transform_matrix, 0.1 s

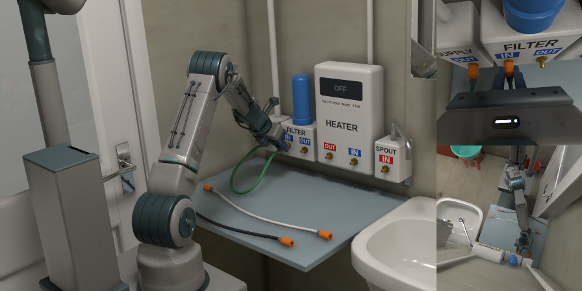R 727 257 935, 67 0 -74, -1 -100 0, 19. Camera -555 -928 1558, 61 72 -33, 74 -67 -10
matrix: 0.742 -0.006 0.671 0.727 -0.007 -1.000 -0.001 0.257 0.671 -0.004 -0.742 0.935; gripper: 0.019

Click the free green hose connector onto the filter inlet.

matrix: 0.737 -0.010 0.676 0.726 -0.011 -1.000 -0.003 0.256 0.676 -0.005 -0.737 0.934; gripper: 0.000
